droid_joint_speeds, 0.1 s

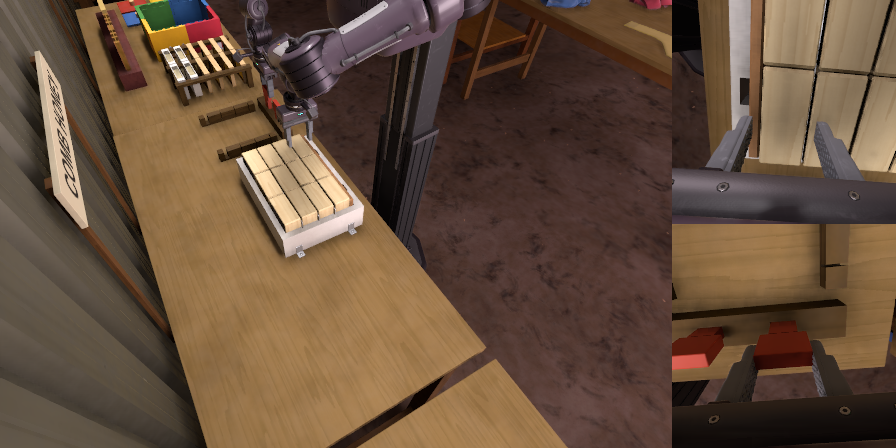R joints 55 97 -125 108 -21 -13 -83, 150 -469 107, 0 0 -100, -11 -99 0, 46. L joints 65 -17 -116 84 -69 -22 96, 223 -131 141, 0 0 -100, 99 -11 0, 57. Torso joints 931. Base. Camera 683 703 908, -37 -51 -78, -82 58 1

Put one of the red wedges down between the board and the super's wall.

[0.06, 0.69, 0.51, 0.55, -0.66, 0.00, -0.11, 0.67, 0.21, 0.37, 0.14, 0.53, -0.13, -0.01, 0.12, 0.48, -0.001, 0.000, 0.000, 0.00]
